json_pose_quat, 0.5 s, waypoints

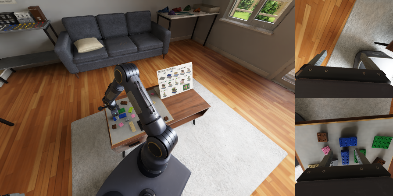R 508 -204 490, -1 0 -100, 91 -41 -1, 70. L 421 438 598, 0 0 -100, 0 -100 0, 110. Base. Head -49 50. Camera 24 -57 1244, 42 -48 -77, -75 -66 0
{"right": {"position": [0.508, -0.204, 0.490], "rotation": [0.003, -0.839, -0.544, 0.001], "gripper": 0.070}, "left": {"position": [0.421, 0.438, 0.598], "rotation": [0.000, 1.000, 0.000, -0.001], "gripper": 0.110}, "base": [0.000, 0.000, 0.000], "head": [-0.847, 0.878]}

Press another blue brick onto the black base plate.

{"right": {"position": [0.532, -0.190, 0.477], "rotation": [0.002, -0.840, -0.543, -0.001]}}
